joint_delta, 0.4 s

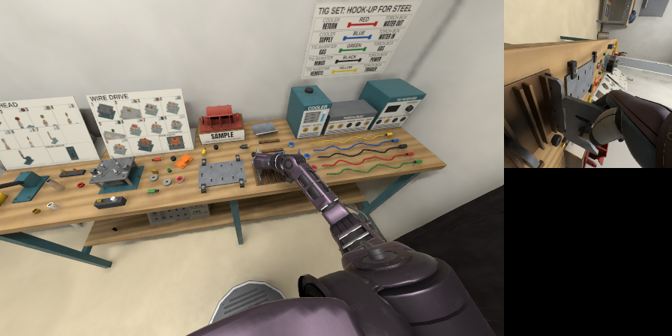R joints 18 33 -15 88 63 -43 -101, 587 -223 86, 80 -16 -58, 15 99 -6, 1, tips 13 32 104, 20 46 105, 6 45 105, -8 35 48, -18 34 44. Torso joints 781. Base. Head -19 50. Camera 123 -29 638, 61 -21 -77, -33 -94 0

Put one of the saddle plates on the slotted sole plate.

R591389404476276442609499t501512496i499493498m499494496r500500499l500501499 B500500500
